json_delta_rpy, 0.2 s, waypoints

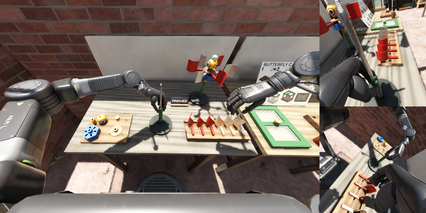R 344 -337 253, 0 0 -100, 1 100 0, 34, tips 15 22 124, 21 72 125, 4 71 125, -12 72 122, -28 74 109. L 430 -5 157, -36 -17 -92, -43 90 1, 15, tips 16 -31 125, 21 -62 126, 4 -60 126, -12 -54 122, -28 -56 110. Base. Head 0 50. Camera 69 -2 613, 64 0 -77, 0 -100 0

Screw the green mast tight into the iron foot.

{"right": {"position": {"x": 0.0, "y": -0.2, "z": 0.1}, "rotation": {"roll": 0.0, "pitch": -0.2, "yaw": 0.1}, "thumb": {"thumb_x": 0.1, "thumb_y": -0.4, "thumb_z": 0.1}, "index": {"index_x": 0.0, "index_y": -0.5, "index_z": 0.1}, "middle": {"middle_x": 0.0, "middle_y": -0.1, "middle_z": 0.0}, "ring": {"ring_x": 0.0, "ring_y": 0.6, "ring_z": 0.0}, "little": {"little_x": 0.2, "little_y": -0.2, "little_z": 0.0}}, "left": {"position": {"x": 2.0, "y": -4.0, "z": 0.0}, "rotation": {"roll": -0.3, "pitch": -0.1, "yaw": -60.0}, "grip": 0.00, "thumb": {"thumb_x": -0.9, "thumb_y": -18.0, "thumb_z": -6.0}, "index": {"index_x": -0.8, "index_y": 12.5, "index_z": -4.1}, "middle": {"middle_x": 0.0, "middle_y": 5.5, "middle_z": -2.2}, "ring": {"ring_x": 0.0, "ring_y": 0.1, "ring_z": 0.0}, "little": {"little_x": 0.1, "little_y": 0.0, "little_z": 0.0}}, "base": {"forward": -0.6, "left": -0.5, "turn_left": 0.0}, "head": {"pan": 0.0, "tilt": -0.3}}
